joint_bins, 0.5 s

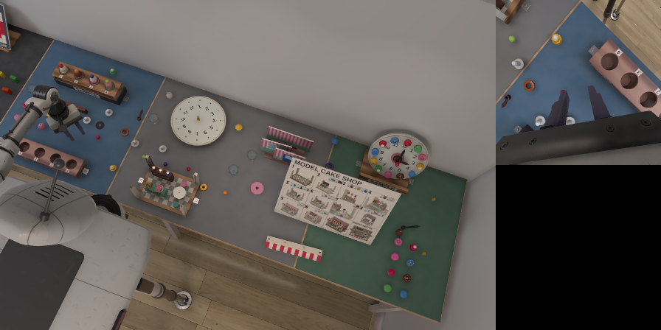R joints -100 101 97 101 -113 -89 -55, 537 339 129, -14 -23 -96, -83 55 -1, 35. Torso joints 649. Base. Camera 99 -467 1643, 34 9 -94, 34 -94 3

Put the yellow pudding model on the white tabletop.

158 112 141 46 127 119 143 80 128 128 128 128
